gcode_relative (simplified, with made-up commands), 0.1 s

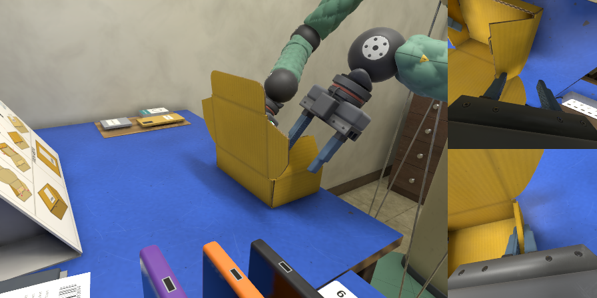R 707 -147 839, 65 14 -74, 21 -98 -1, 8. L 668 80 921, 49 -11 -86, -19 95 -23, 63. Base. Camera 980 496 1145, -32 -86 -40, -94 34 3

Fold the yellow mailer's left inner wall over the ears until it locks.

T1 G91 G1 X0.0 Y0.0 Z0.0 A0.0 B0.0 C0.0 S0.0
T2 G91 G1 X1.2 Y-8.3 Z-7.2 A2.7 B-1.7 C0.4 S63.0
